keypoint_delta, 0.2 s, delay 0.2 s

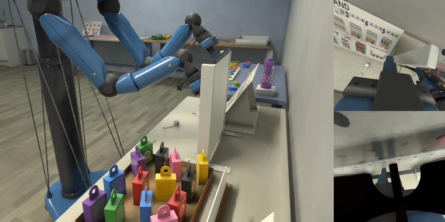R 185 369 958, 53 82 -22, -38 0 -92, 15. L 244 234 1163, 56 80 -22, -21 -12 -97, 0. Base. Camera 1301, 0 38 93, 100 0 0

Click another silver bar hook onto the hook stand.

R500500500495500488504500511 L500500500499499496501500504
